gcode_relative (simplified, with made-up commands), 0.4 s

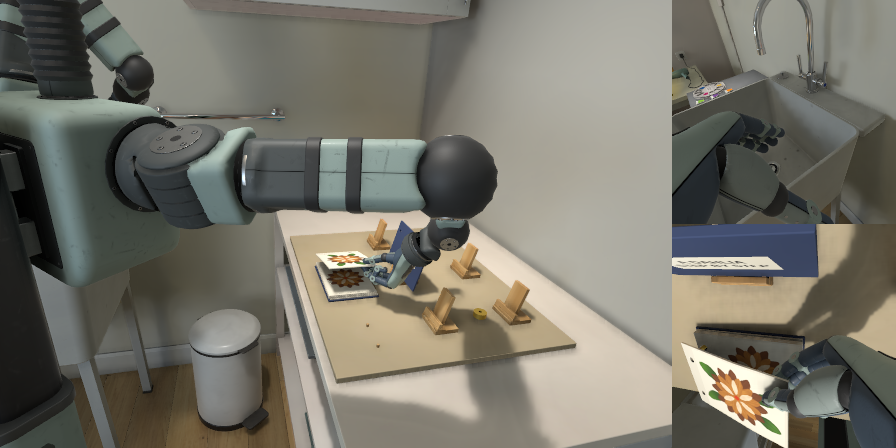R 433 -279 82, 8 98 -16, -6 -16 -99, 0, tips 13 34 105, 19 46 105, 5 44 106, -9 36 48. L 349 396 264, 53 35 -77, 55 -83 0, 81, tips 13 10 103, 18 -89 104, 3 -89 105, -11 -90 102. Base. Camera -233 -599 472, 79 48 -38, 53 -85 4

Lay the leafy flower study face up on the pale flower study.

T1 G91 G1 X0.2 Y0.1 Z-2.9 A0.4 B0.1 C0.2 S0.0
